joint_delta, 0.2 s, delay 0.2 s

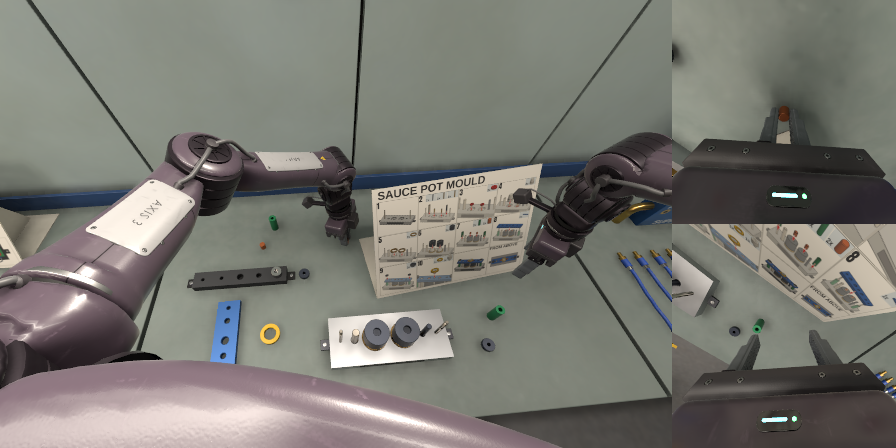R joints 108 50 -129 90 -64 11 65, 510 -332 1032, 0 0 -100, 89 -45 0, 71. L joints 77 10 -118 49 -53 16 38, 574 83 883, -3 -16 -99, 99 -16 0, 15. Torso joints 884. Base. Camera 129 14 1585, 57 13 -81, 21 -98 0

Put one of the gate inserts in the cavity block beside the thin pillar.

R500500500501500500500500 L510516507531494489507492 B500500500
